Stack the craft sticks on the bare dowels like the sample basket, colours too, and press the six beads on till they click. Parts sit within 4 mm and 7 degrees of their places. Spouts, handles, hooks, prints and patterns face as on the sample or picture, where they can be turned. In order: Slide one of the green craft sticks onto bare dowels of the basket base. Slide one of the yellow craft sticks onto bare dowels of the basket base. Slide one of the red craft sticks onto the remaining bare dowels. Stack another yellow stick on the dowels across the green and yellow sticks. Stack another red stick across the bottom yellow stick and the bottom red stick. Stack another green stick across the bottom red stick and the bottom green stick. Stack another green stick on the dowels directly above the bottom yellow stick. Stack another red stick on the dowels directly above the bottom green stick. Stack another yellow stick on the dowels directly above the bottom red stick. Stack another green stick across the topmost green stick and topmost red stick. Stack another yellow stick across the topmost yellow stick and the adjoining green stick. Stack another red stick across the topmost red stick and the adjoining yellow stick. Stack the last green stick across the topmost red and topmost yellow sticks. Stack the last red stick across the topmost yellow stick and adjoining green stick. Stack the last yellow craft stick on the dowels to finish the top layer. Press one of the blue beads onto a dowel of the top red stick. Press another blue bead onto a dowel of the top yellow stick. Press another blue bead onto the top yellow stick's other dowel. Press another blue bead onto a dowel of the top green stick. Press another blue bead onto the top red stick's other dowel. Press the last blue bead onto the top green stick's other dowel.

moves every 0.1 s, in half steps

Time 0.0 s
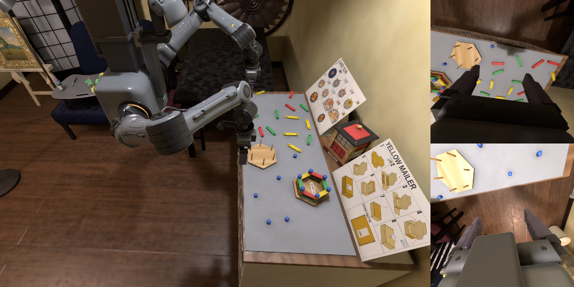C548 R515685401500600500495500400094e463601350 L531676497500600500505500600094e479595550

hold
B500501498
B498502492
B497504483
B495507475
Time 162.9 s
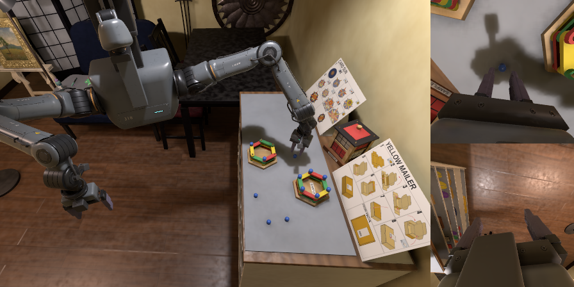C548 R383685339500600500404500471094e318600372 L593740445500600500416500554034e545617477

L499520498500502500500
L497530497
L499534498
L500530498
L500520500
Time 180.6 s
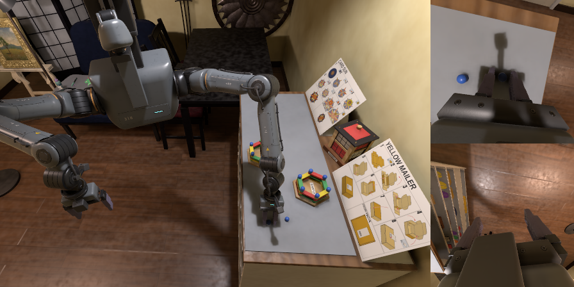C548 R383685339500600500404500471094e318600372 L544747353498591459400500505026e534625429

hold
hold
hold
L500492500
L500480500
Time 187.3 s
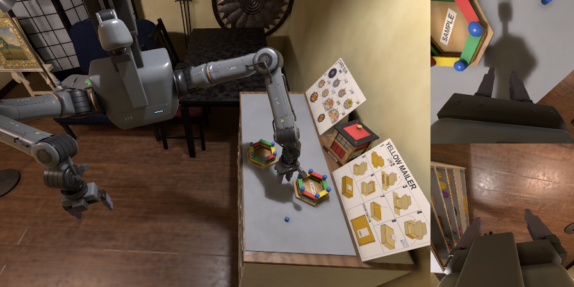C548 R383685339500600500404500471094e318600372 L566736398502600496406500465034e540613450

L501522465507478504500
L501514480505486503500
L502506492
hold
hold
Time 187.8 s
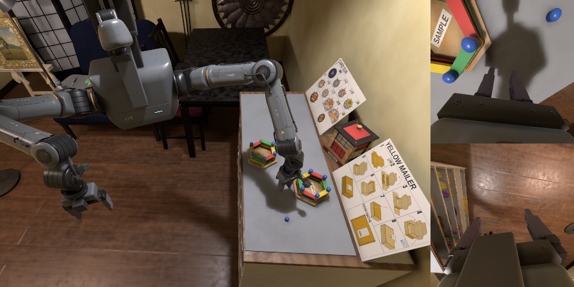C548 R383685339500600500404500471094e318600372 L566740392500600500411500455034e538618442

hold
B503499500
B514495500
B529490500
B542485500
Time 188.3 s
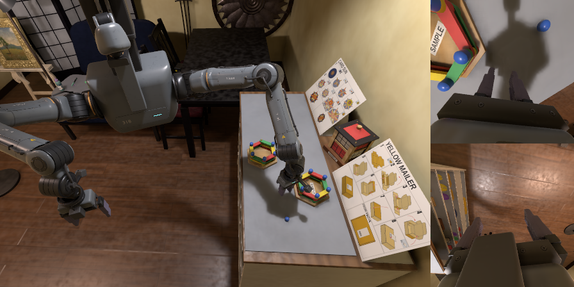C548 R383685331500600500404500471094e318600366 L566740384500600500411500455034e538618436

B549483500
B551482500
B546484500
B536487500
B522492499
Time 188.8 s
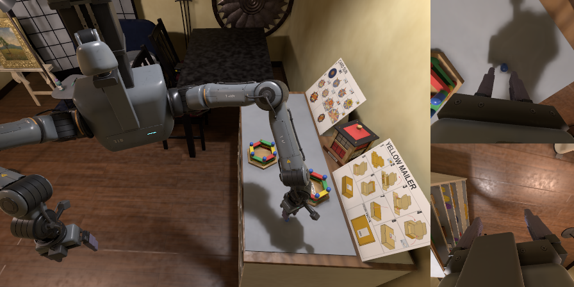C548 R381684304500600500404500471094e317600339 L565739357500600500411500455034e537618409

hold
hold
hold
hold
hold
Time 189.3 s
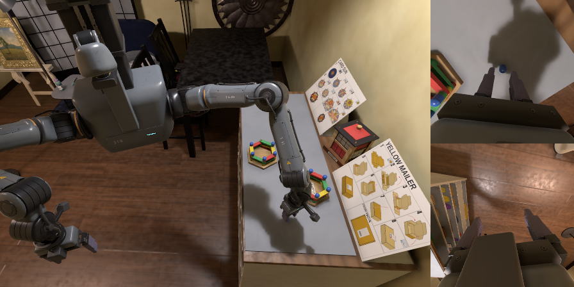C548 R381685304500600500404500471094e316600337 L564740357500600500411500455034e537618407

hold
hold
hold
L500510500
L498520500
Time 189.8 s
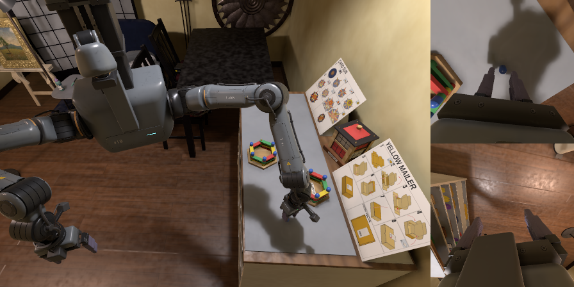C548 R381685304500600500404500471094e316600337 L564741357500600500411500455034e537618407

L498528500
L498532500
L498530500
L500522500
hold
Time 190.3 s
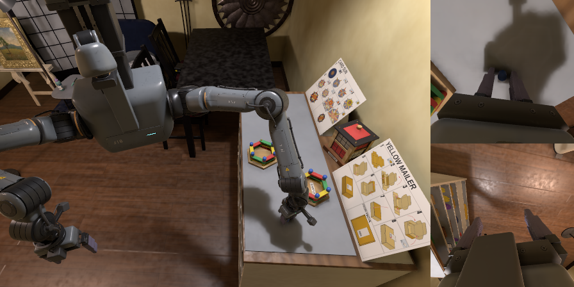C548 R381685304500600500404500471094e316600337 L564748357500600500411500455034e537623404

hold
L500500500498498500466
hold
L500500500500500500500
hold
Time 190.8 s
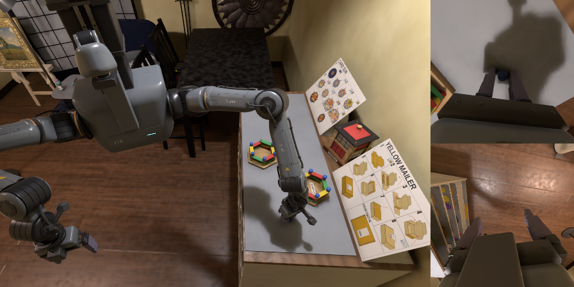C548 R381685304500600500404500471094e316600337 L564748357500600500411500455024e538623404

hold
hold
L500498500
L498486500
L500470502500498500500
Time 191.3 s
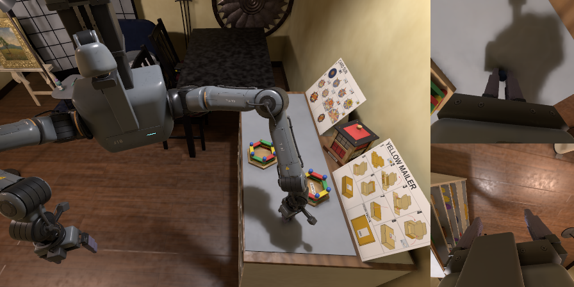C548 R381685304500600500404500471094e316600337 L564746357500600500411500454018e537622405

L499448512500488500500
L496432530500478500500
L493442560502472500500
L488464588502470500500
L483480599502472500500
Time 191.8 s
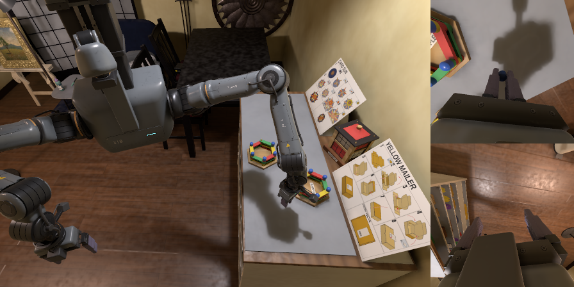C548 R381685304500600500404500471094e316600337 L562733372500600499424500435018e540612422

L482488603500474500500
L485492601500474500500
L483492601502474500500e492484587
L483490601502474500500e479468573
L485490599500474500500e472460563
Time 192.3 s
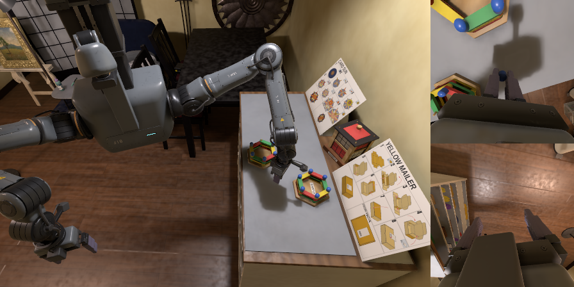C548 R381685304500600500404500471094e316600337 L557730400500600500442500419018e539608448

L486490604500474500500
L484490603502474500500
L485492601502474500500
L485492601500474500500
L484490603500474500500
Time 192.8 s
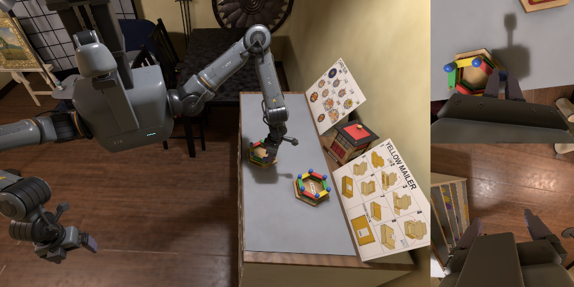C548 R381685304500600500404500471094e316600337 L553727428501600500464500407018e529596462

L484490603500474502500
L485494601500474502500
L485498601502474500500
L484504597502476500500
L486508587500478500500
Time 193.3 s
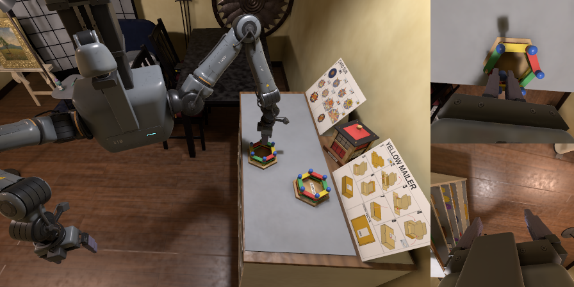C548 R381685304500600500404500471094e316600337 L549727456500600500488500401018e519589472

L490508564500482500500
L494506540500490500500
L498502518500496500500
hold
hold
hold
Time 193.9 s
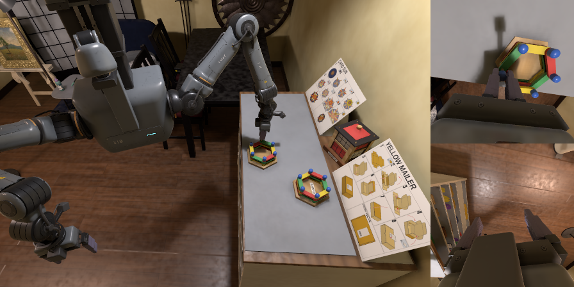C548 R381685304500600500404500471094e316600337 L548728463500600499495499400018e517589475

hold
hold
L500500498
hold
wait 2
L498508500502500499500
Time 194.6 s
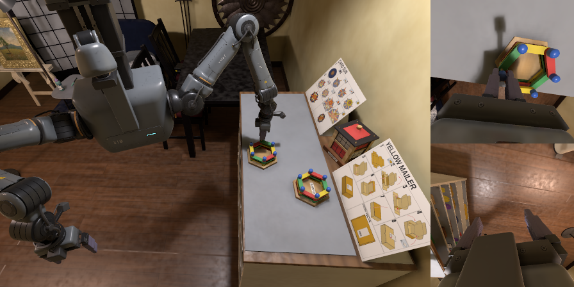C548 R381685304500600500404500471094e316600337 L548728463500600500495500400018e517589475

L498514500
L498516500
L500516502
L500516500
L500516500
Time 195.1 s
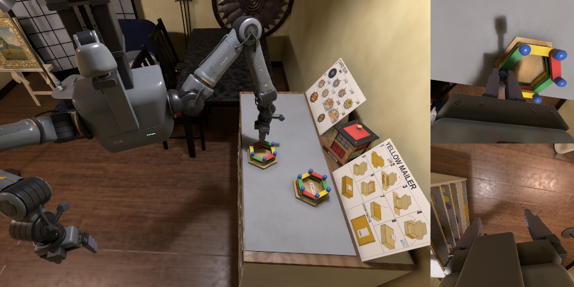C548 R381685304500600500404500471094e316600337 L548732463500600501495501400018e520592475

L500518500
L500518500
L500520500
L500526500
hold
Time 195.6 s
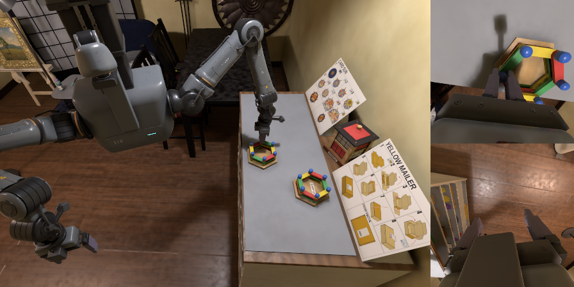C548 R382685304500600500404500471094e316600337 L548734463500600500494500400018e522594475

hold
hold
L498510500
L498502500502500500516
L498500500
hold
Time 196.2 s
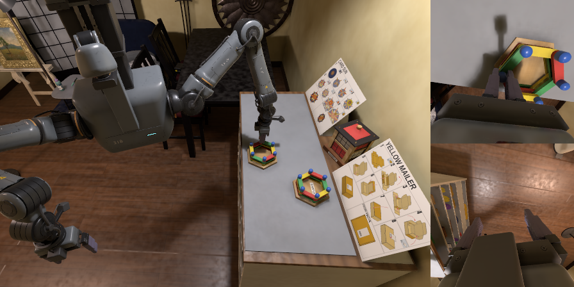C548 R381685304500600500404500471094e316600337 L548734463500600501494501400020e522594475

hold
L498500500
hold
L500498502
L500486500
